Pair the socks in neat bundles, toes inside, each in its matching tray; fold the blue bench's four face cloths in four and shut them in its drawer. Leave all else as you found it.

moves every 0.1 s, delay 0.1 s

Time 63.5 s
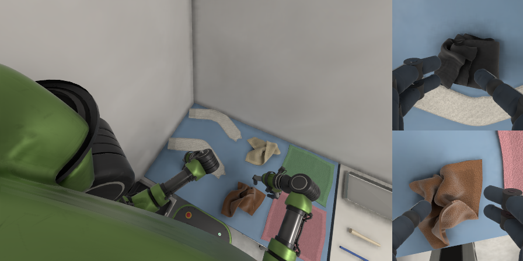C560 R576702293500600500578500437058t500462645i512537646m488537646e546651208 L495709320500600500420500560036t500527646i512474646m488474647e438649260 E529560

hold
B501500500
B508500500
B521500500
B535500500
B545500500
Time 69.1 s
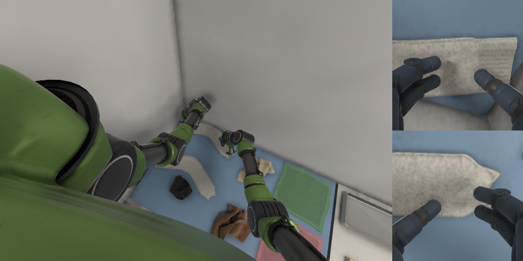C560 R542726355501600500559500419036t500473645i512526647m488526647e552643258 L488726393500600500403500523036t500527646i512474646m488474647e474639314 E529560

R500510499 L500510499
R500508499 L500508499
R500507499 L500506499
R500504499 L500504498
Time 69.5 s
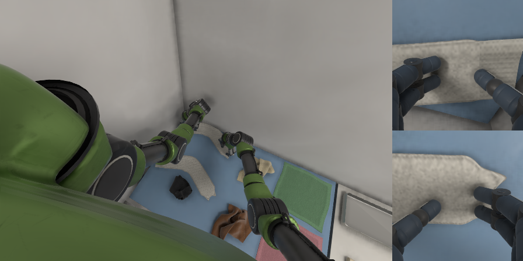C560 R542730355501600500559500419036t500473645i512526647m488526647e552642260 L488730393500600500403500524036t500527646i512474646m488474647e474638316 E529560

hold
hold
hold
R500502499t500505500i500495500m500495500 L501502498t500495500i500504500m500505500
R499502500 L502502498
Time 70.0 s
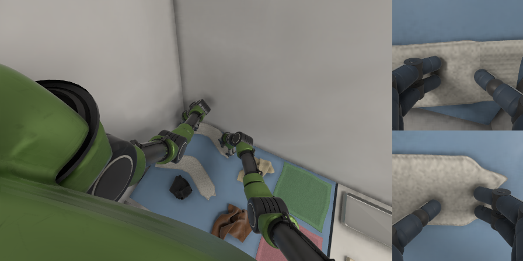C560 R542730355501600500559500419036t500473645i512526647m488526647e552641261 L488730393500600501403500524036t500527645i512474646m488474646e475638317 E529560

Ri500495500 L503501498i500504500
R498502500t500505500i500495500m500495500 L503501498t500495500i500504500m500505500
R498501500t500505500i500495500m500495500 L503501498t500495500i500504500
R498501500i500495500 Li500504500m500504500
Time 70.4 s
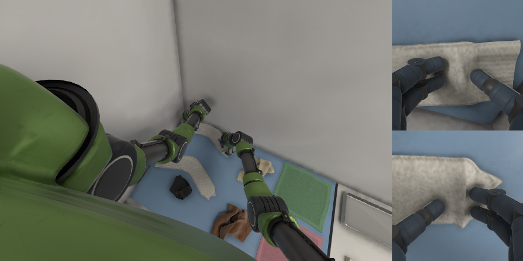C560 R542730356501600501559500419026t500478645i512520646m488521646e552641262 L489730393500600501403500524026t500522645i512478646m488479646e475637317 E529560

R498501500t500505500i500495500m500496500 L502501498t500496500i500504500m500504500
R498501501t500504500i500495500m500496500 L502501497t500496500m500504500
Rt500504500i500496500m500496500 L503501497t500496500i500503500m500504500
R499501501t500504500i500496500m500496500 L503501497t500496500i500503500m500504500
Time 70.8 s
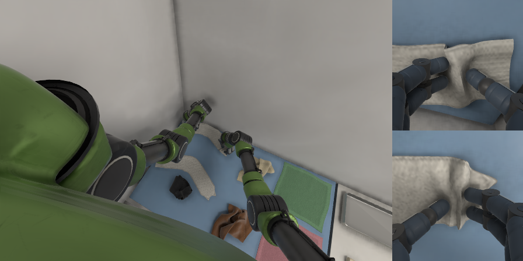C560 R541730356501600500559500419015t500483645i512515646m488516646e552640262 L490730393500600501403500524017t500517645i512483646m488483646e475637317 E529560

R499501500t500504500i500496500m500496500 L503501497t500496501i500503501m500504501
R499501501t500504500i500496500m500496500 Lt500496501i500503501m500504501
R498501500t500504500i500496500m500496500 L503501498t500496500i500503500m500504500
R498501500t500504500i500496500m500496500 Lt500495500i500504500m500506500
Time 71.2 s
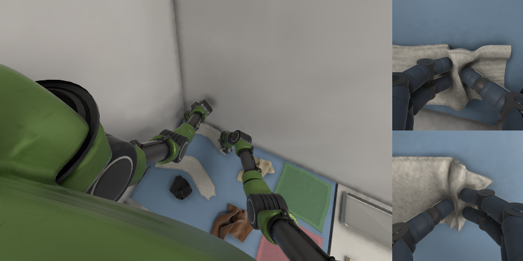C560 R540730357501600501559500419006t500487645i512510646m488511646e551640263 L491730393500600501403500524008t500512646i512486646m488487647e476637317 E529560

Rt500504500i500496500m500496500 L502502498t500495500i500504500m500506500
Rt500504500i500495500m500496500 Lt500495500i500504500m500505500
Rt500505500i500495500m500495500 Lt500495500i500504500m500506500
R500502498t500501500i500495500m500495500 Lt500499499i500505500m500506499
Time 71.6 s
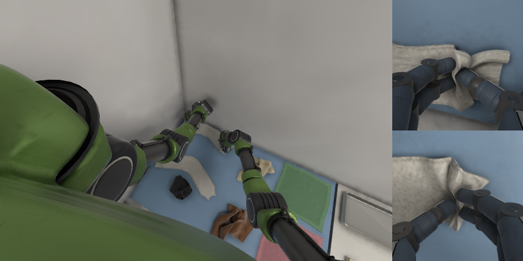C560 R540730358501600501559500419000t500491646i512507647m488508647e551639264 L492730393500600501403500524000t500508646i512490647m488492647e476637317 E529560

Ri500494499m500494499 Lt500500499i500505500m500502499
Rt500500499i500494499m500493499 Li500506500
Rt500509496i500494497m500494497 Li500506499
Rt500521490i500485492m500486492 Li500506500
Rt500531481i500478486m500478486 Lt500488495i500509496m500510496
R500502498t500533479i500475485m500476486 Lt500477487i500518490m500518491
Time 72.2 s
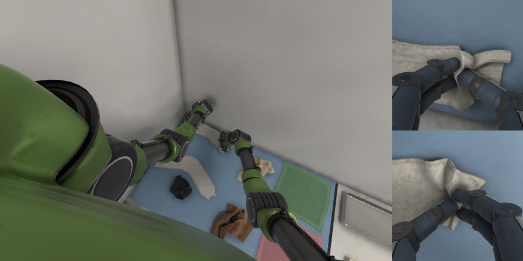C560 R540730358501600501559500419000t500491646i512504647m488504646e551639264 L492730393500600501403500524000t500509646i512495647m488493647e476637318 E529560

Lt500469479i500524485m500525486
Rt500531480
hold
hold
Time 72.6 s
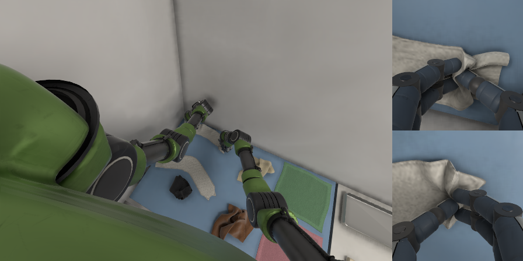C560 R540730358501600501559500419000t500492645i512503647m488503645e551639264 L492730393500600501403500524000t500507645i512496646m488496646e476637317 E529560

Lt500471481
R500498497 L499497497
R499491496 L498491496
R498483494 L497482494
R496475491 L496474492
R494470487 L494470487
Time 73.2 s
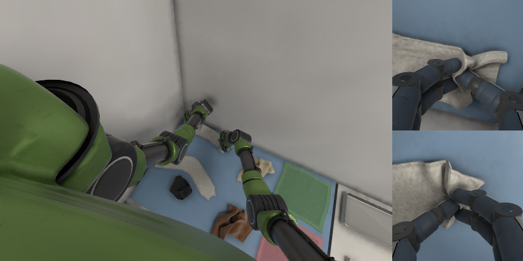C560 R540728357501600500559500419000t500492645i512503647m488503645e551641261 L491728392500600500403500524000t500507645i512496646m488496646e475638314 E529560

R491469482 L492469482
R488471477 L489471477
R486474472 L485474471
R484479468 L483478468
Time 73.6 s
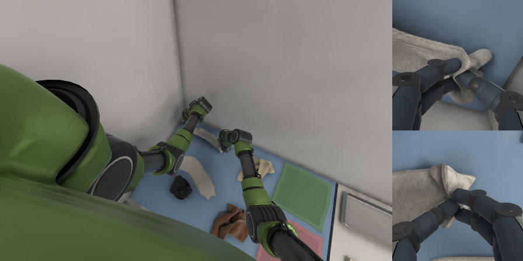C560 R537719352501600501559500419000t500492645i512503647m488503645e550645253 L489719387501600501403500524000t500507645i512496646m488496646e471644306 E529560

R482484465 L482484465
R482490465 L481490465
R482494465 L481494465
R481497466 L481497466
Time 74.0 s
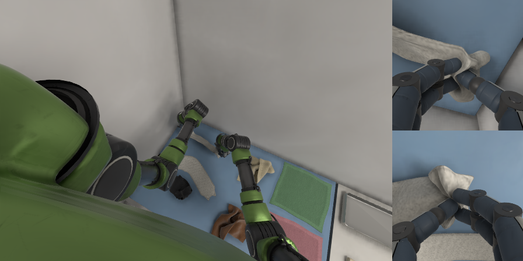C560 R531713342501600501559500419000t500492645i512503647m488503645e550648242 L483713377501600501403500524000t500507645i512496646m488496646e465648293 E529560

R480498466 L481498466
R479499466 L480499466
R479499465 L479499466
R479499465 L478499465
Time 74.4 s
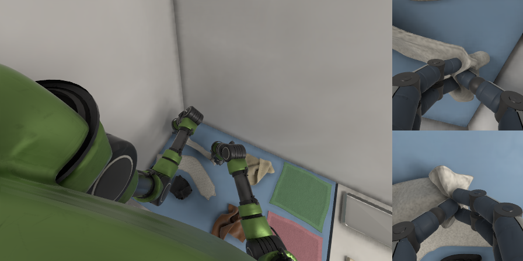C560 R525712331501600500559500419000t500492645i512503647m488503645e550650232 L477712366501600501403500524000t500507645i512496646m488496646e460651282 E529560

R478499464 L477499465
R478499466 L478499465
R479499468 L479499468
R482499473 L482499472
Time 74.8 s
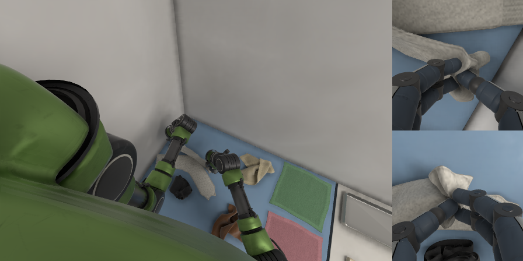C560 R518712320501600500559500419000t500492645i512503646m488503645e551651223 L470712355501600501403500524000t500507645i512496646m488496646e455651270 E529560

R486500478 L485499478
R490500484 L490499484
L494500491
R497500496500500501500
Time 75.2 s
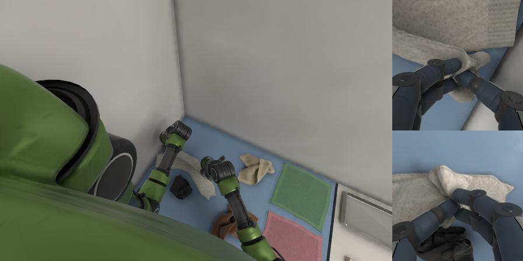C560 R513712313501600500559500419000t500492645i512503646m488503645e553652218 L464712348501600500403500524000t500507645i512496646m488496646e452651262 E529560

hold
R500500499
hold
hold
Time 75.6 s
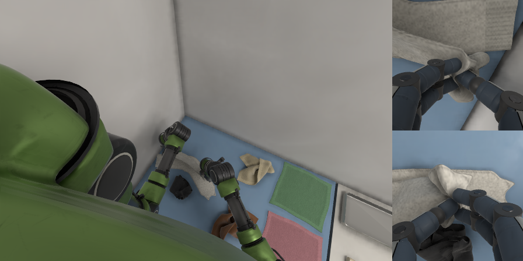C560 R512712312500600500559500419000t500492645i512503647m488503645e553651217 L464712347500600500403500524000t500507645i512496646m488496646e452651261 E529560

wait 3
R495500499 L494502496
R491501499 L489505494
R489503497 L486508491
R489504495 L487509490
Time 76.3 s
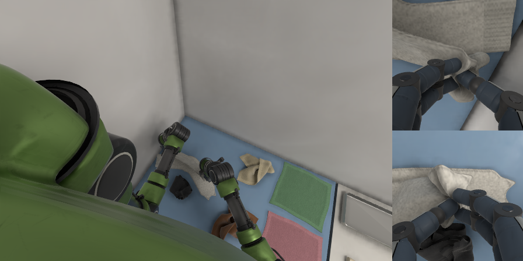C560 R511712312500600500559500419000t500492645i512503647m488503645e553651217 L462713346500600500403500524000t500507645i512496646m488496646e452651260 E529560

R491505493 L489511489
R494506491 L492512488
R497507488 L496514487
R500509485 L500515486
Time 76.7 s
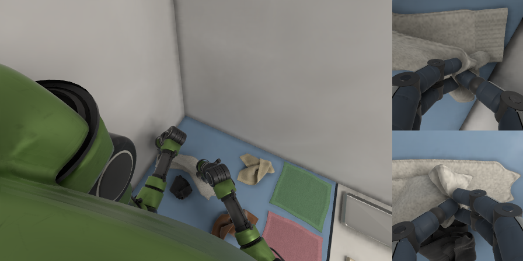C560 R508714310500600500559500419000t500492645i512503647m488503645e553652217 L459716343500600500403500524000t500507645i512496646m488496646e451650257 E529560

R504511482 L503517485
R506512480 L506518484
R507513480 L507517485
R507514481 L506515487
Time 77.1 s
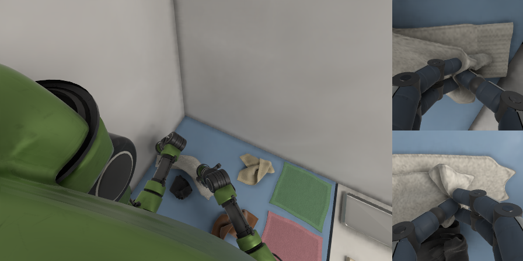C560 R508717306500600500559500419000t500492645i512503647m488503645e555651213 L459722339500600500403500524000t500507645i512496646m488496646e450650254 E529560

R506515484 L505513490
R505515487 L504511492
R503514492 L503508495
R501513496 L501506497
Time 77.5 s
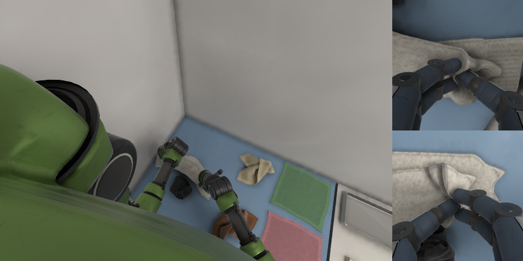C560 R510722300500600500559500419000t500492645i512503646m488503645e557651209 L461727336500600501403500524000t500507645i512496646m488496646e448649253 E529560

R499512499 L500505499
R498512500 L499504500
R497511501 L497503501
R496510503 L496502501
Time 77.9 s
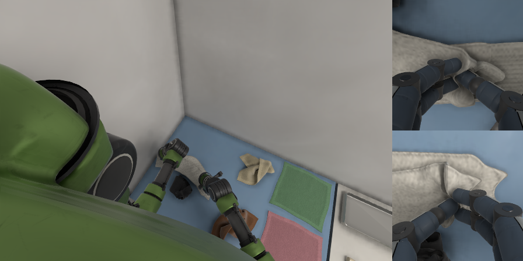C560 R510727300500600500559500419000t500492645i512503646m488503645e557651209 L461729335500600501403500524000t500507645i512496646m488496646e448649253 E529560

hold
R498503501 L498500500
hold
hold
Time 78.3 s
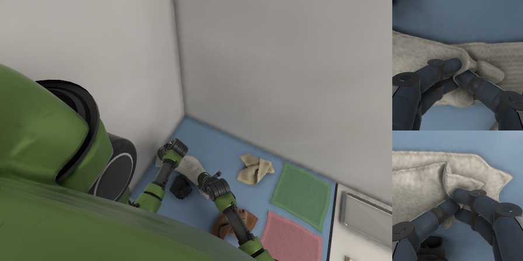C560 R509729300500600500559500419000t500492645i512503646m488503645e556651211 L460729335500600500403500524000t500507645i512496646m488496646e449649253 E529560

hold
Rt500527483i500480488m500482490 L499499500t500474484i500520489m500519489
R501500498t500510493i500496495m500498497 Lt500491494i500504496m500504496
Rt500489500i500516500m500516501 L498500500t500512500i500485500m500485500
R501500497t500481501i500522501m500519501 L498500500t500520501i500479501m500479501
R501500497t500478502i500524501m500524502 L497500500t500523502i500477501m500477501
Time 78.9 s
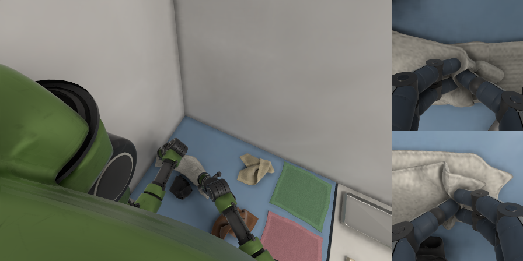C560 R510729300500600500559500419000t500492643i512506645m488506645e556651211 L460729336500600500403500524000t500508643i512493645m488493645e449649253 E529560

R502500497t500487501i500514501m500515501 Lt500513501i500487501m500487501
Rt500496500i500505500m500507500 L498499500t500504500i500495500m500495500
R502500498m500501500 L498499500
R501499498i500499500m500499500 L497500500m500501500
